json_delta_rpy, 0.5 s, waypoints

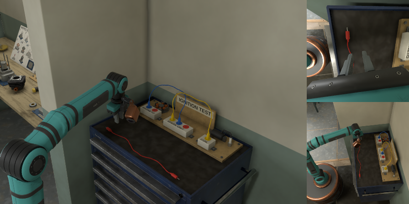R 671 193 90, 15 14 -98, 97 15 17, 26. Camera -224 -867 991, 63 59 -50, 69 -73 1

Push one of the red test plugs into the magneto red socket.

{"arm": {"position": {"x": -22.8, "y": 29.6, "z": -19.0}, "rotation": {"roll": 13.3, "pitch": 10.8, "yaw": -8.7}}}
